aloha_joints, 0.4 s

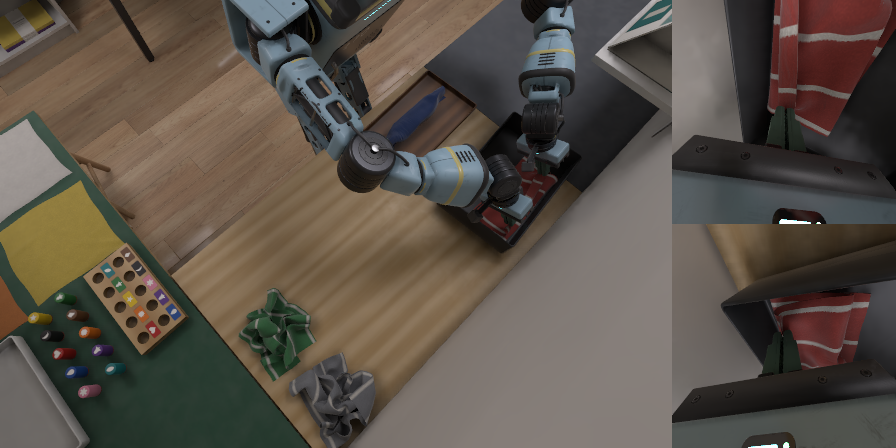R joints 108 14 -102 67 -108 50 -29, 676 -43 51, 44 20 -88, -90 3 -44, 2. L joints 104 20 -95 77 53 -76 -25, 652 139 49, 44 18 -88, -90 3 -44, 2. Torso joints 426. Base. Camera 607 -602 1004, -23 23 -94, 70 71 0
[1.808, 0.352, -1.662, 1.337, 0.922, -1.322, -0.437, 0.02, 1.885, 0.246, -1.788, 1.168, -1.891, 0.878, -0.508, 0.02, 0.426, 0.000, 0.000, 0.000]

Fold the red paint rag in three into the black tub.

[1.804, 0.341, -1.660, 1.306, 0.923, -1.310, -0.453, 0.12, 1.881, 0.245, -1.788, 1.162, -1.891, 0.874, -0.512, 0.12, 0.426, 0.000, 0.000, 0.000]
